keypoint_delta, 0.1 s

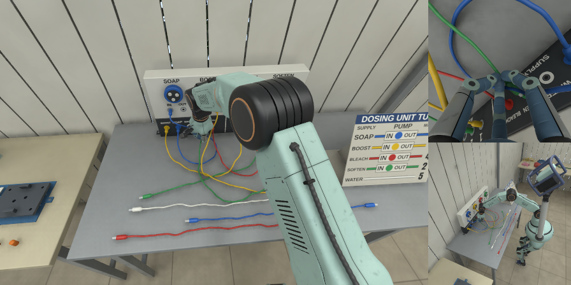R -51 611 568, -2 98 22, -26 -21 94, 0, tips 0 -6 147, 11 5 148, -5 3 148. Base. Head -6 49. Camera 676, 0 75 66, 100 0 0

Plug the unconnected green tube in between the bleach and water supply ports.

R500500501502502492498499505t500515492i480490488m518490488 B500500500
